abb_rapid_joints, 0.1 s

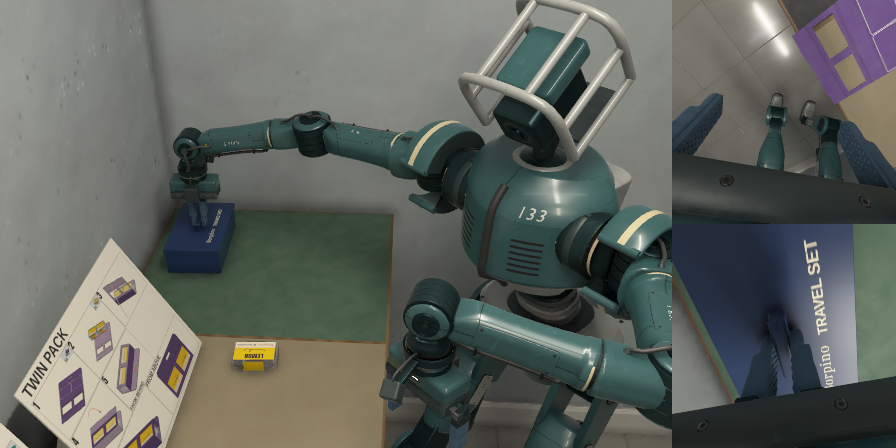R joints 73 78 -86 34 -82 80 86, 323 -754 87, 0 0 -100, -75 66 0, 13. L joints 100 41 -85 98 -81 100 -122, 467 177 258, 0 0 -100, 0 -100 0, 110. Torso joints 390. Base. Camera 1006 687 1061, -51 -67 -54, -79 62 -2
T_ROB_R: MoveAbsJ [73.2,78.4,-85.8,33.9,-81.6,80.4,86.0], vmax, fine, tool0;
T_ROB_R: g_MoveTo 13.2;
T_ROB_L: MoveAbsJ [99.9,40.9,-85.1,97.5,-80.9,100.2,-122.1], vmax, fine, tool0;
T_ROB_L: g_MoveTo 110.0;
Set_torso [389.8];
Set_base [0.0,0.0,0.0];

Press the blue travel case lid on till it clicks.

T_ROB_R: MoveAbsJ [73.2,78.7,-85.7,34.3,-81.7,80.4,86.2], vmax, fine, tool0;
T_ROB_R: g_MoveTo 0.0;
T_ROB_L: MoveAbsJ [99.9,41.0,-85.1,97.7,-80.9,100.1,-122.1], vmax, fine, tool0;
